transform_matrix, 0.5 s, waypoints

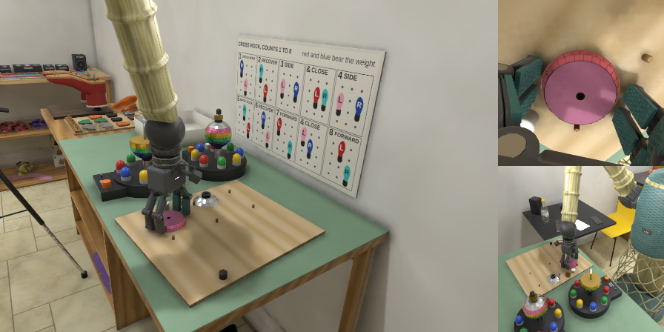R 595 -231 844, 0 0 -100, -95 -33 0, 90. Camera 214 -872 1305, 66 64 -39, 71 -70 5
matrix: 0.327 -0.945 -0.003 0.595 -0.945 -0.327 0.003 -0.231 -0.004 0.002 -1.000 0.844; gripper: 0.090

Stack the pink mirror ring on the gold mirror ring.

matrix: 0.326 -0.946 -0.001 0.595 -0.946 -0.326 0.003 -0.230 -0.003 0.000 -1.000 0.837
